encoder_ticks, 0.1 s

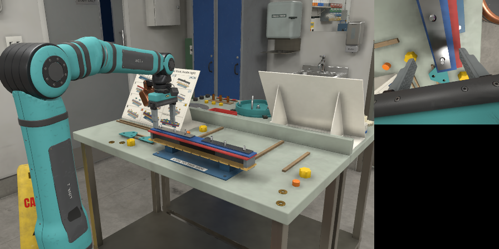R joints -2 -7 107 -1 80 -73, 581 12 109, 0 -1 -100, -97 26 0, 80. Base. Camera -461 -635 477, 85 44 -30, 46 -89 -3
2029,1967,3268,2041,2958,1214,80,0,0,2048

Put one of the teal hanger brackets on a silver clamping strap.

1944,1998,3238,2047,2955,1297,80,0,0,2048
